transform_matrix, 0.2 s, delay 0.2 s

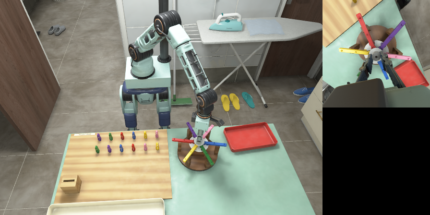R 483 283 146, 1 0 -100, -95 31 -1, 28. Base. Camera 1163 82 1131, -67 1 -74, 4 100 -2
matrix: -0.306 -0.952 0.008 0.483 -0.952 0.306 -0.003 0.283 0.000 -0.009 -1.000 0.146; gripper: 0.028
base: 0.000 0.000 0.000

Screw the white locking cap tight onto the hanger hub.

matrix: -0.325 -0.946 0.007 0.483 -0.946 0.325 -0.004 0.283 0.002 -0.008 -1.000 0.145; gripper: 0.046
